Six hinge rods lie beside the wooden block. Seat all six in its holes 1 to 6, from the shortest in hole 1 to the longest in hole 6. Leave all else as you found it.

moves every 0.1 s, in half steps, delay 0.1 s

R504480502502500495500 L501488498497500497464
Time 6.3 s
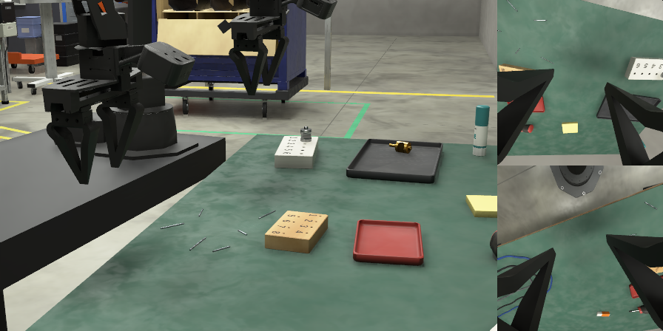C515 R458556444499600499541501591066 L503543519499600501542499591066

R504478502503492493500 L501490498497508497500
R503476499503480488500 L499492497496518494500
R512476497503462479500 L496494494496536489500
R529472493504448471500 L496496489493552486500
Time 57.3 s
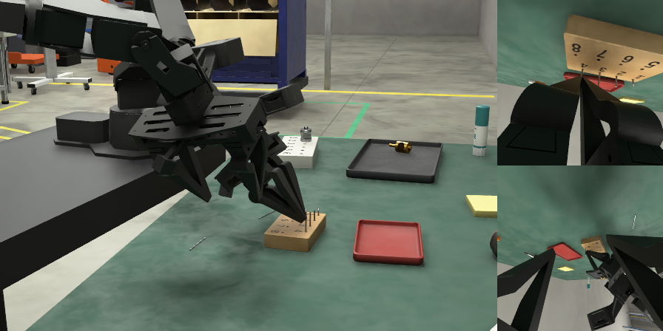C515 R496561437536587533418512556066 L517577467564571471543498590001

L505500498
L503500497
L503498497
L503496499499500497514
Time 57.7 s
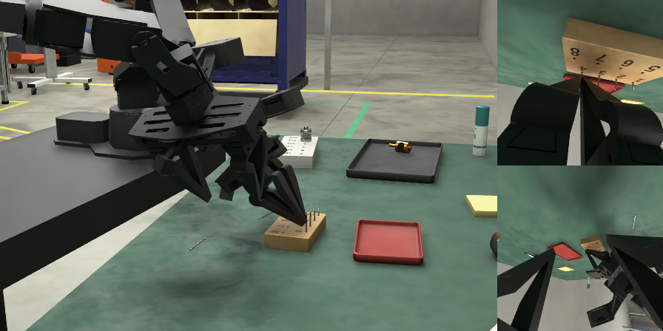C515 R496561437536587533418512556066 L517579467564571471543498590006

hold
hold
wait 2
L502492496498500499500
hold
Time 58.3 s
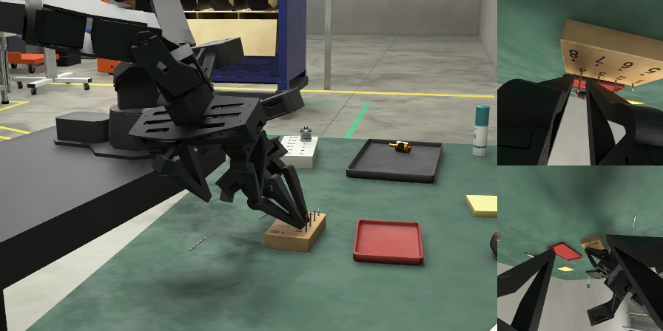C515 R496561437536587534418512556066 L517579467564571471543497590015

hold
hold
L496462505497498501500
L491438511496494505500
L488420519489484519500
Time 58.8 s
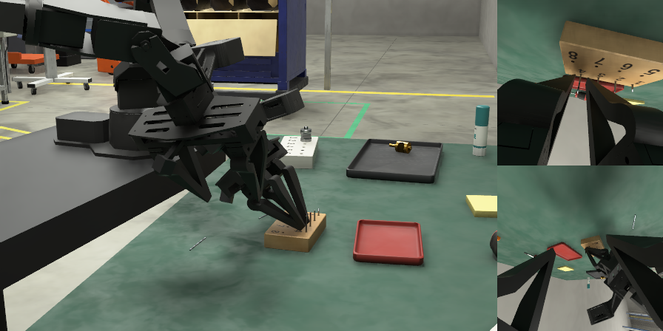C515 R496561437536587534418512556066 L517580468564572472543497590015

L490404518477472532515
L492416523471460546500
L497432527470454554500
L497446536470452559500
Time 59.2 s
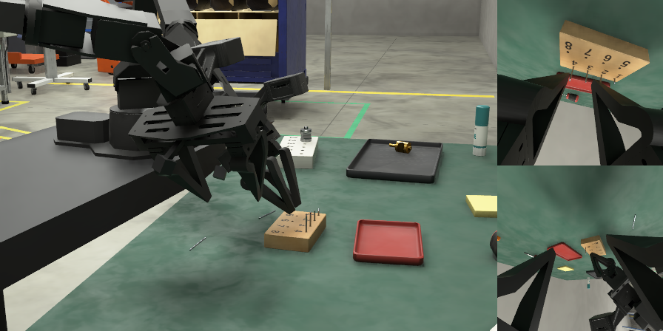C515 R496561437536587534418512556066 L514573472553582477529508595030

L495456541472452560500
L493458545472452560500
L489462550474452560500
L487468553473452562500
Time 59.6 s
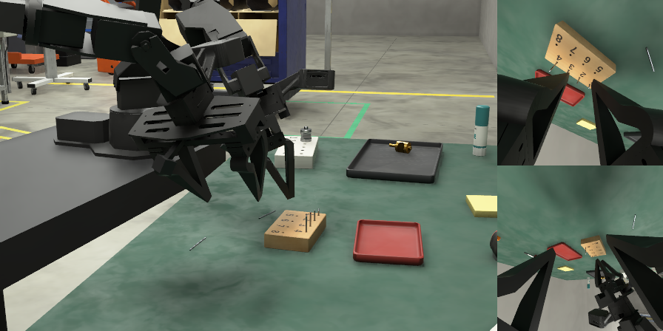C515 R496561437536587534418512556066 L513572480528593478497523597030

L488470552473452562500
L490474548474452560500
L492476544474452560500
L489484539475452561500
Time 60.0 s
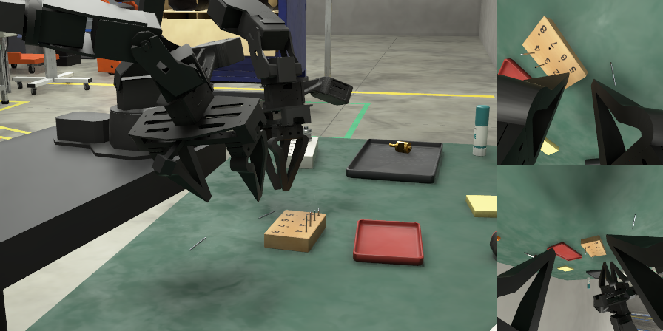C515 R496561437536587534418512556066 L511573489501596472463526589030

L492492534475454561500
L492498527476454559500
L494502519480456557500
L494506513483462549500
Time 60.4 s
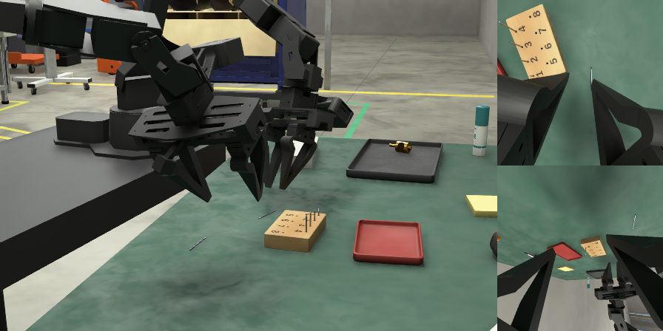C515 R496561437536587534418512556066 L510574495478589459434518573030

L495506507487470540500
L497512501490480524500
L498520499
L498522499496496505500
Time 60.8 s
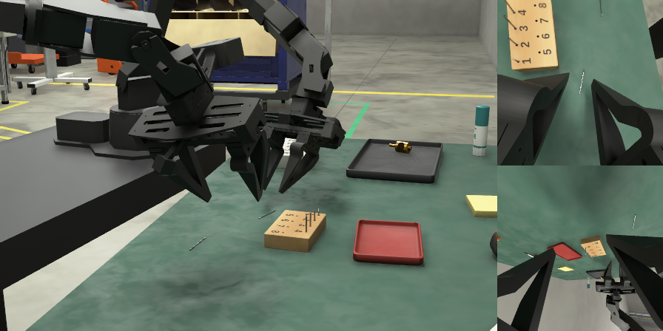C515 R496561437536587534418512556066 L509576497468580450421506561030

L498516499
hold
hold
L505496498
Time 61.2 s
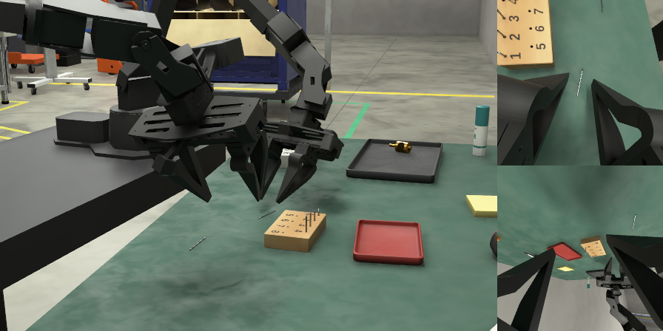C515 R496561437536587534418512556066 L508580497467580450421505561030

hold
hold
hold
L506500501498498499487
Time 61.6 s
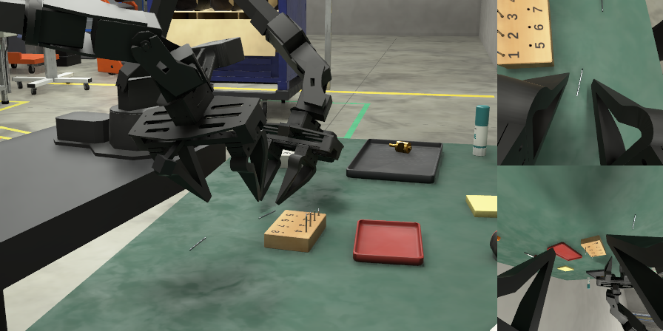C515 R496561437536587534418512556066 L508580497467580450421505561030

L505508502
L505512504
L505512504
L504510502
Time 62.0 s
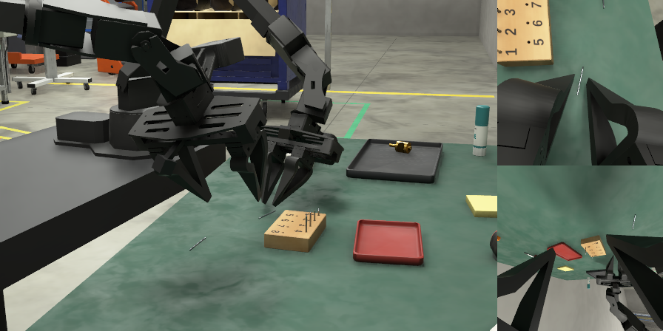C515 R496561437536587534418512556066 L508582498467580450421505561017

L504508500
L504506500
L504506500
hold
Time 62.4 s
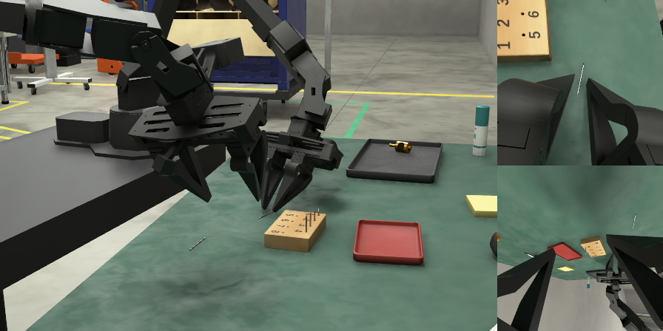C515 R496561437536587534418512556066 L508584498466580450421505561017

hold
hold
L505498498498498499483
hold
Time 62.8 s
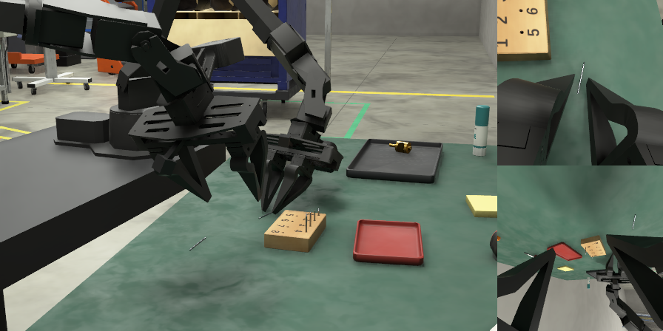C515 R496561437536587534418512556066 L509584498467579449420505560005

hold
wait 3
L506462492
L511430485498502495500
L518406473504506482500
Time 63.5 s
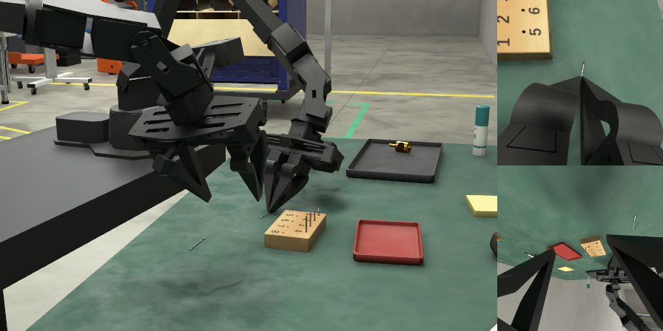C515 R496561437536587534418512556066 L509584498466579450420504560001

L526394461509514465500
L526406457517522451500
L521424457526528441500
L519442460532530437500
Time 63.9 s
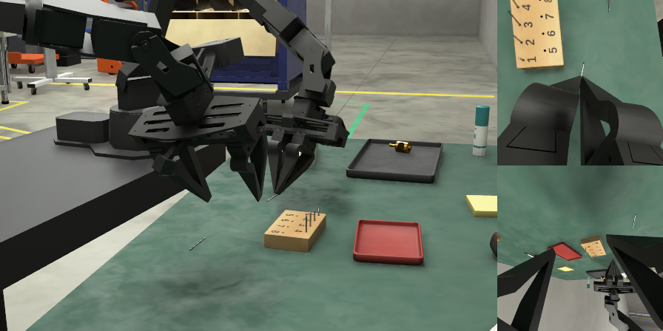C515 R496561437536587534418512556066 L512574494478590462426510567001

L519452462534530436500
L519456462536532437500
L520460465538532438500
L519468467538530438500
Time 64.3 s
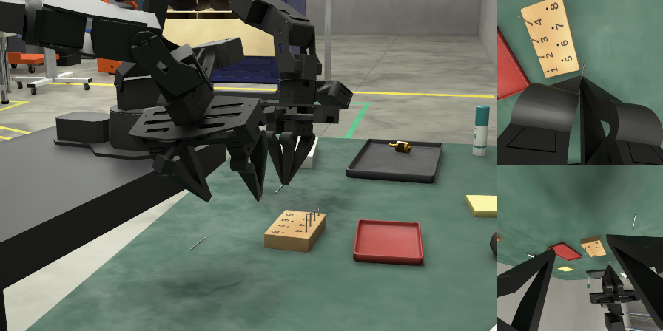C515 R496561437536587534418512556066 L513569489504598483443516580001

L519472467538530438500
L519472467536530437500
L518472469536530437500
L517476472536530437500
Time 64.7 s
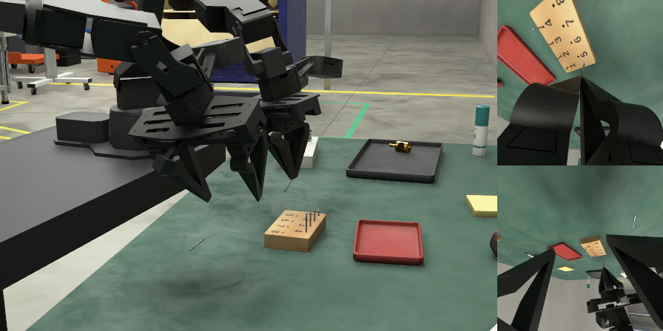C515 R496561437536587534418512556066 L515568484535594501462513591001

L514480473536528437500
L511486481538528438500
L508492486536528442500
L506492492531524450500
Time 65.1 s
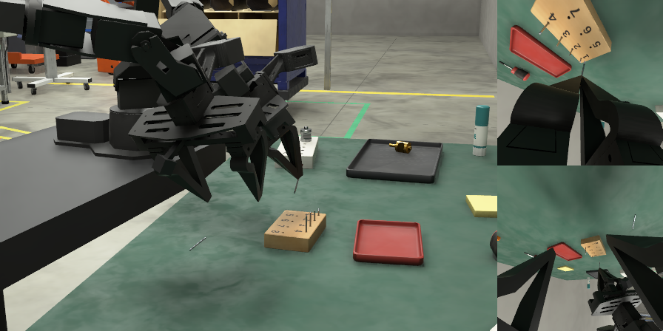C515 R496561437536587534418512556066 L516568482560579511477504597001

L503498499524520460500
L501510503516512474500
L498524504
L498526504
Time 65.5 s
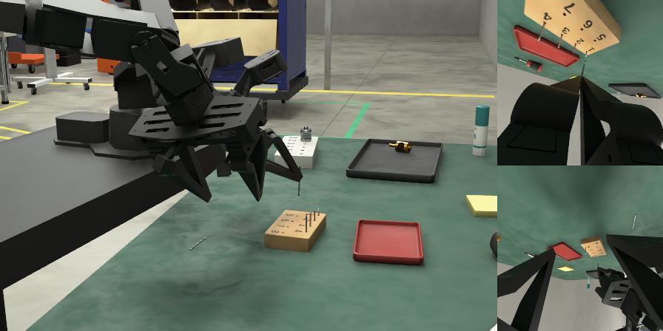C515 R496561437536587534418512556066 L516569482576564513487495599001

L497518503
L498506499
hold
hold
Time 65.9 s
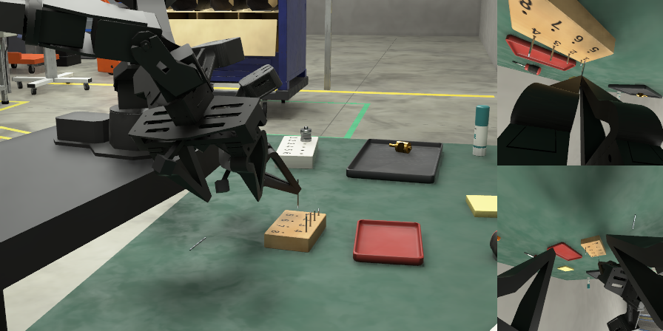C515 R496561437536587534418512556066 L516574483576563514487494599001

hold
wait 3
L505462489497502492500
L511440485497500486500
L510440487500500480500
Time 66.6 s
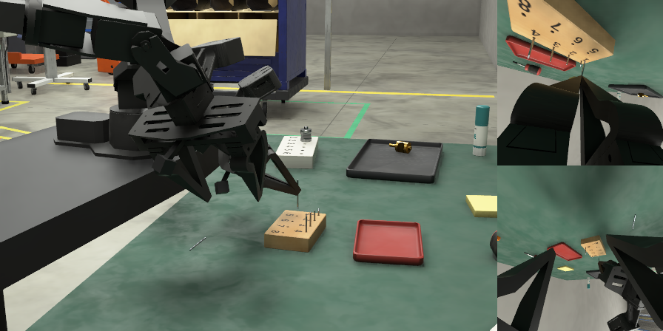C515 R496561437536587534418512556066 L516571483578560515486493599001

L506456492501502477500
L500488496502502481500
L496514498
L495524502
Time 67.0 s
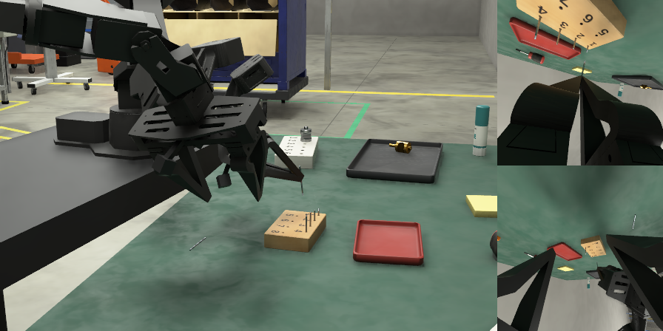C515 R496561437536587534418512556066 L517570482583554515486493599001

L497518501
hold
hold
hold
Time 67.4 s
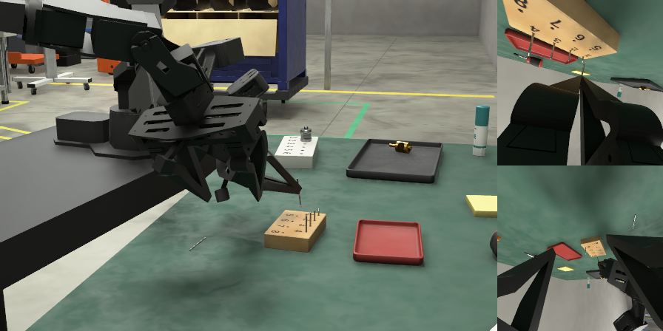C515 R496561437536587534418512556066 L516573483583553516486493599001

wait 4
L497498497
L495504498
L492506499
L493506497
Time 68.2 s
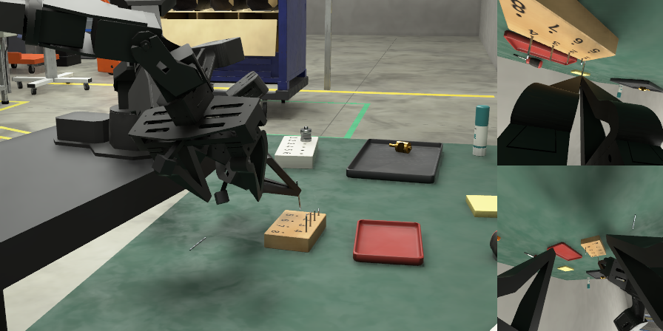C515 R496561437536587534418512556066 L516575483583553516486493599001

L495502496
L498500495
hold
hold
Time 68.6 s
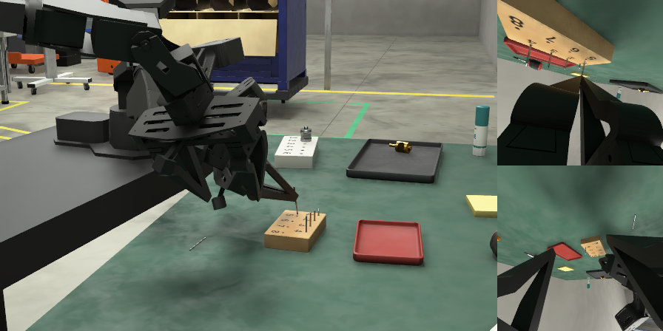C515 R496561437536587534418512556066 L515576483583553516486492599001

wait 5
L500492496
hold
L499494497
hold
L500494496
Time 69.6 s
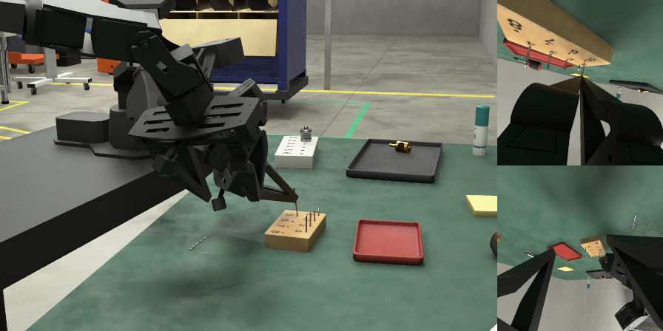C515 R496561437536587534418512556066 L515577484583553516486492599001

L500494496
L502498496
L502500496
L502500496
hold
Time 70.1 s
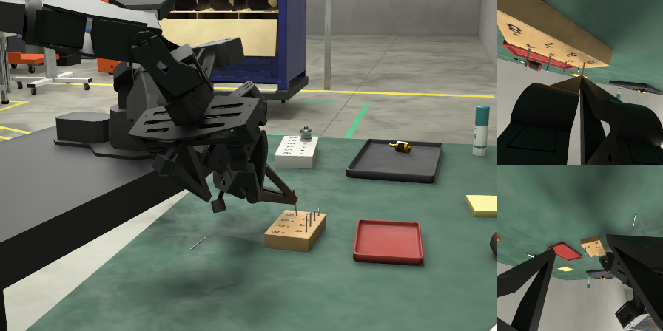C515 R496561437536587534418512556066 L515577484583553516486493599001

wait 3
L501496494
L501500494
L501502494
L500504496
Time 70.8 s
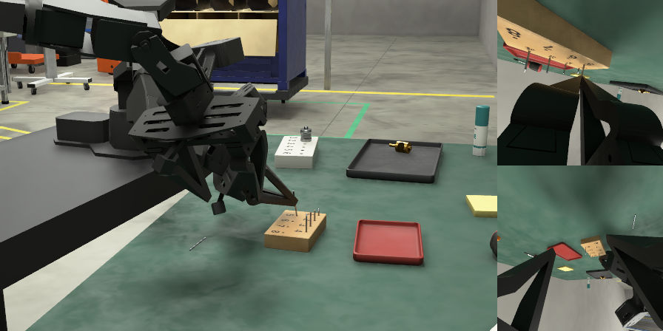C515 R496561437536587534418512556066 L515578483584552515487492599001

L500506496
L500506496496500500514
L499506497497500501500
hold
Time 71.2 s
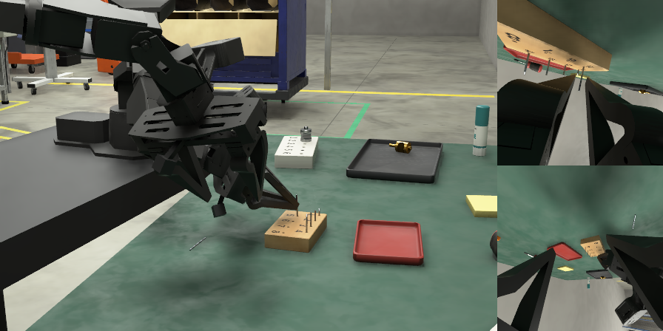C515 R496561437536587534418512556066 L515579483584553515486493599015

hold
hold
hold
L491462490496500500500
L480434480492496503500
